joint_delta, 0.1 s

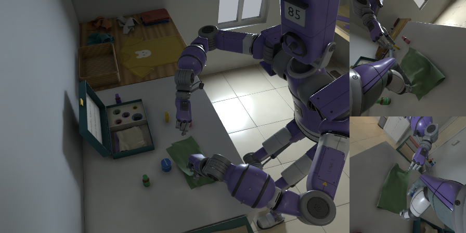R joints 112 54 -89 109 91 -48 -32, 513 -112 103, 21 -4 -98, 17 98 0, 29, tips 15 17 124, 15 77 125, 6 43 74, -10 40 66. L joints 85 47 -60 102 84 -59 -52, 527 101 58, 28 -1 -96, 0 100 -1, 0, tips 12 -37 125, 17 -49 125, 6 -44 66, -10 -42 58. Torso joints 370. Base. Camera 711 624 971, -15 -68 -72, -96 27 -5

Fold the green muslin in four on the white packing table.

R500500500500500500500499t500500500i500500500m500500500r500500500 L493499499491500506489500t503489497i501508497m500500500r500499499 B500500500
